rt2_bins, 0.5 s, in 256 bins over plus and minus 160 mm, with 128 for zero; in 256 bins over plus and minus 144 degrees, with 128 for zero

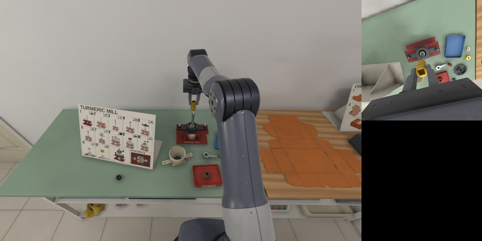R 645 162 281, -1 1 -100, 10 -99 -1, 26. Base. Camera 23 162 781, 70 7 -71, 11 -99 0

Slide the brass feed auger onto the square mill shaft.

0 128 126 123 128 128 128 228 128 128 128
